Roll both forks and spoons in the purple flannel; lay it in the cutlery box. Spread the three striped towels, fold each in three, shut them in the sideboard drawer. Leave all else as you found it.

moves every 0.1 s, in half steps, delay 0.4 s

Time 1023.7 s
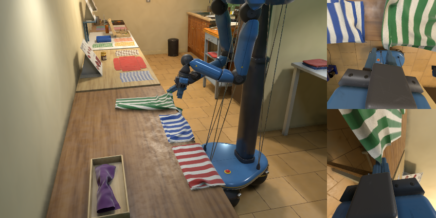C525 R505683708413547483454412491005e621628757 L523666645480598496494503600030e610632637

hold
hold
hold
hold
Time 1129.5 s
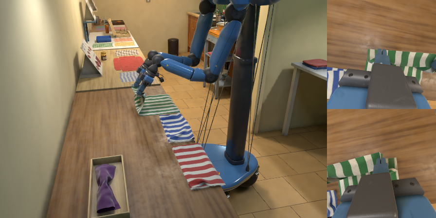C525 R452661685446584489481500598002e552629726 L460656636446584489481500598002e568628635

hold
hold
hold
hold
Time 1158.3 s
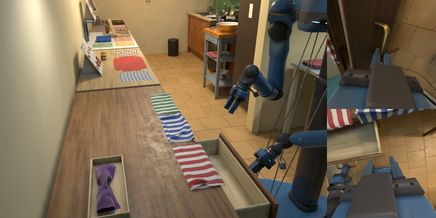C525 R585661580454589491481500598046e663654626 L600714515428568485567573514012e712646502

L504500501
hold
hold
L509500502
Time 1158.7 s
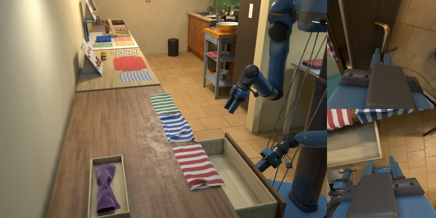C525 R585661580454588491481500598046e663654626 L606714516428568485567573514012e716643495

L513500502
L521500506
L528500506
L530500507
L528500506
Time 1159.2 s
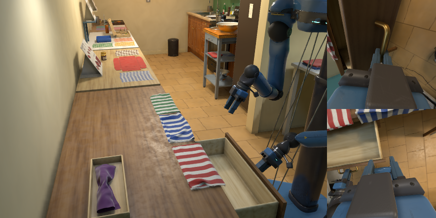C525 R585661580454589491481500598046e663654626 L607714516428568485567573514012e716643494

L528500506
L528500506
L522500504
L513500502
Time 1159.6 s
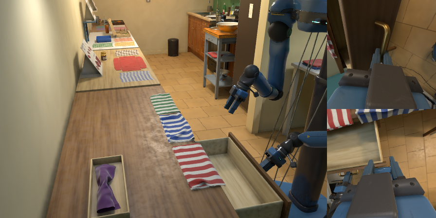C525 R585661580454588491481500598046e663654626 L612714517428568485567573514012e715641487

L509500502
hold
hold
hold
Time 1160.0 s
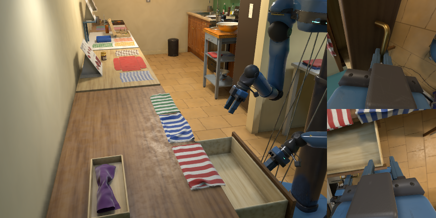C525 R585661580454588491481500598046e663654626 L617714518428568485567573514012e712639479

L506500502
L510500503
L518500503
L522500504
L524500505
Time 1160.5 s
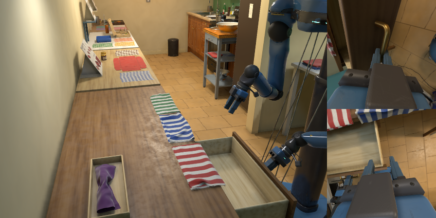C525 R585661580454588491481500598046e663654626 L617714519428568485567573514012e712639478

L524500505
L524500505
L522500504
L518500503
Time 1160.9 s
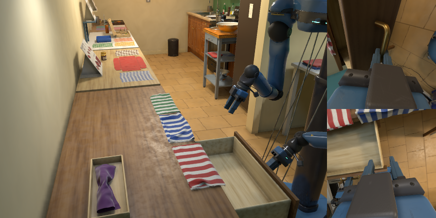C525 R585661580454589491481500598046e663654626 L620714519428568485567573514012e707638472

L513500502
hold
hold
hold
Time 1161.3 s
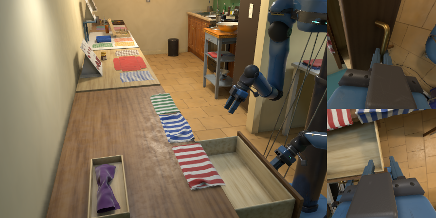C525 R585661580454588491481500598046e663654626 L626714520428568485567573514012e695637463

R500500500500500500496 L503500500500502500530
hold
hold
hold
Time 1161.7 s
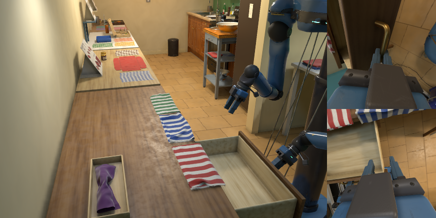C525 R585661580454588491481500598046e663654626 L627714520428568485567573514012e693637462

hold
hold
hold
hold
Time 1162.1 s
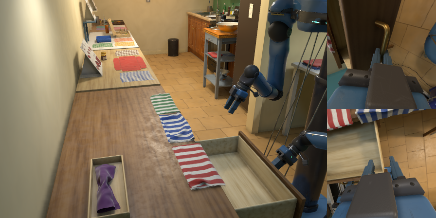C525 R584661580454589491481500598042e663654626 L627714520428568485567573514015e692637462

hold
hold
hold
L502498501
R498500499 L503496502
